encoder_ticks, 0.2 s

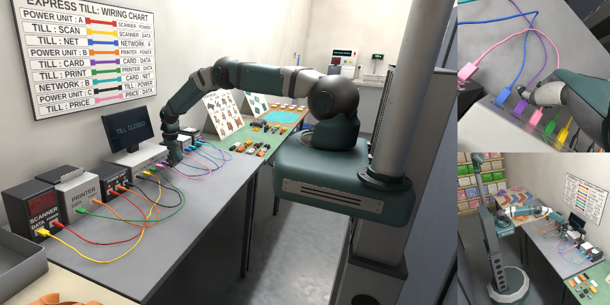R joints 19 79 49 52 165, 701 -226 840, 60 -4 -80, -80 6 -60, 0, tips 53 53 113, 21 48 121, 5 36 70. Torso joints 751. Base. Camera 22 709 1343, 36 -86 -36, -91 -40 5
2263,2949,2600,2642,3926,0,53,53,113,21,48,121,5,36,70,751,0,0,2048

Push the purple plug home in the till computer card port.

2262,2957,2583,2648,3925,0,54,53,114,20,37,115,5,36,70,751,0,0,2048
